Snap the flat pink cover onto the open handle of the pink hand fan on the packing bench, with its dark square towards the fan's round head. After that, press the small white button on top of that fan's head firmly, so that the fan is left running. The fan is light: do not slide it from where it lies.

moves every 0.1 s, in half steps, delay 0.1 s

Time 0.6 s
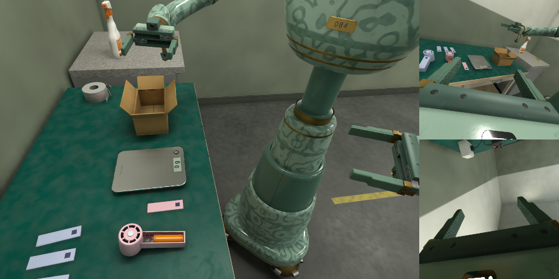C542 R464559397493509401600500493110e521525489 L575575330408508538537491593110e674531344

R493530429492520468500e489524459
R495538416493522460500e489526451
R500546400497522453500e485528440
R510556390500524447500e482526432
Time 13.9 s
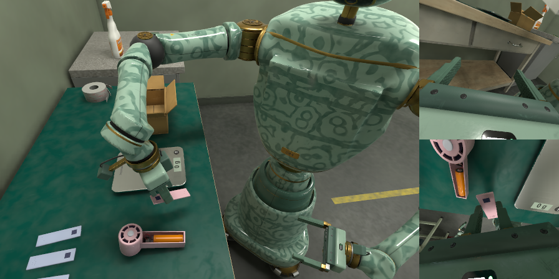C542 R481622332527596502462509592028e464558403 L575667330408508538537491592110e675622341

R492510486515550486500
R496508491510534492500
R497504495507518495500
hold
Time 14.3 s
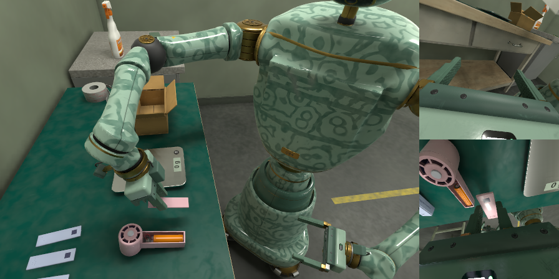C542 R479623330534594502489502599028e465559400 L575667330408508538537491592110e675622341

hold
hold
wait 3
R502498502
R502498502500502500500
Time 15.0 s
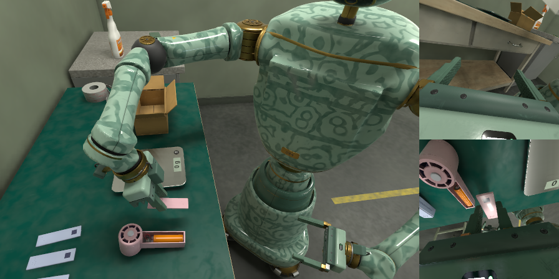C542 R479624330534594503489501599028e465559400 L575667330408508538537491592110e675622341

hold
R500498500
hold
R501498492
R504500480
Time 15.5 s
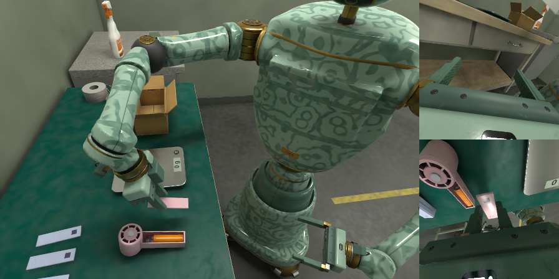C542 R479623330534594502490501599028e465559400 L575667330408508538537491592110e675622341

R507502463
R508504445
R506512438500498502500
R501522441
